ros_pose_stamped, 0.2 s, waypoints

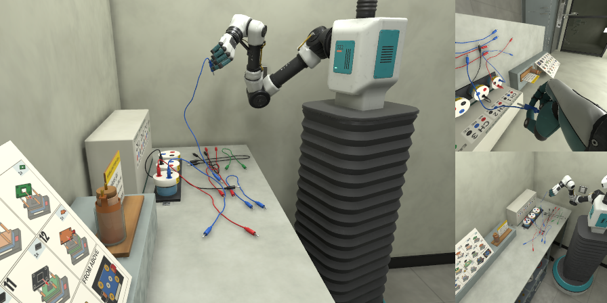R 467 -244 409, 76 -23 -61, 17 97 -17, 1, tips 17 34 107, 19 54 109, 6 46 62, -10 43 56, -22 42 51. Base. Camera 953 867 512, -42 -85 -33, -89 45 0
pose: {position: {x: 0.4674, y: -0.2436, z: 0.4092}, orientation: {x: 0.040, y: 0.896, z: -0.111, w: 0.429}}
gripper: {position: 0.0008}
thumb: {thumb_x: 0.0171, thumb_y: 0.0340, thumb_z: 0.1067}
index: {index_x: 0.0187, index_y: 0.0539, index_z: 0.1089}
middle: {middle_x: 0.0062, middle_y: 0.0457, middle_z: 0.0619}
ring: {ring_x: -0.0101, ring_y: 0.0430, ring_z: 0.0558}
little: {little_x: -0.0222, little_y: 0.0416, little_z: 0.0505}
base: {forward: 0.0000, left: 0.0000, turn_left: 0.000}

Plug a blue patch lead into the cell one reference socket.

pose: {position: {x: 0.4737, y: -0.2549, z: 0.3871}, orientation: {x: 0.129, y: 0.892, z: -0.097, w: 0.422}}
gripper: {position: 0.0000}
thumb: {thumb_x: 0.0176, thumb_y: 0.0435, thumb_z: 0.1008}
index: {index_x: 0.0217, index_y: 0.0402, index_z: 0.1001}
middle: {middle_x: 0.0062, middle_y: 0.0457, middle_z: 0.0621}
ring: {ring_x: -0.0102, ring_y: 0.0430, ring_z: 0.0557}
little: {little_x: -0.0218, little_y: 0.0415, little_z: 0.0505}
base: {forward: -0.0002, left: 0.0000, turn_left: -0.001}
